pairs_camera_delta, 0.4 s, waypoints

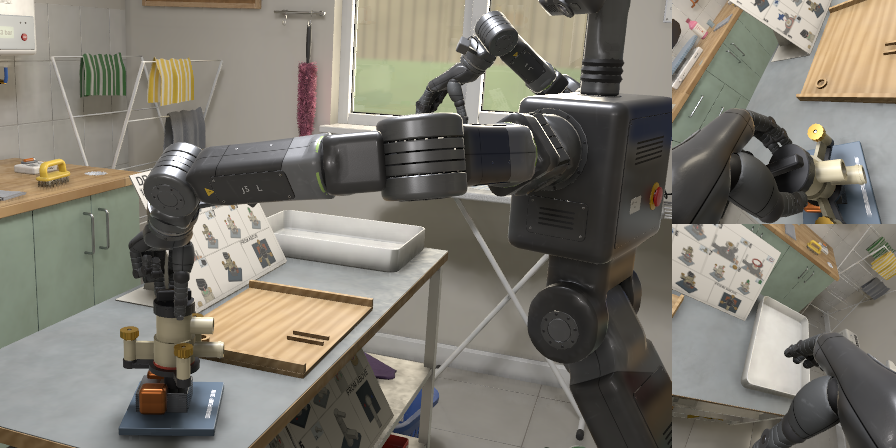R 229 -215 1676, -4 97 23, -79 -17 59, 96, tips 15 -12 123, 21 106 124, 4 106 125, -13 107 122, -28 104 102. L -230 110 1094, -4 97 24, 42 23 -88, 50, tips 16 -12 124, 24 -78 125, 6 -77 125, -10 -43 56, -22 -42 51. Base. Camera 539, 4 -97 -23

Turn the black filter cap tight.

R: position x=+0 y=+0 z=+0 | L: position x=+1 y=-7 z=-2 rotation rx=+0.1 ry=-1.0 rz=-0.3 grip=+6 thumb thumb_x=+0 thumb_y=+3 thumb_z=+0 index index_x=+0 index_y=-3 index_z=+0 middle middle_x=+0 middle_y=-3 middle_z=+0 ring ring_x=+0 ring_y=+0 ring_z=+0 little little_x=+0 little_y=+0 little_z=+0 | base forward=+0 left=+0 turn_left=+0.0
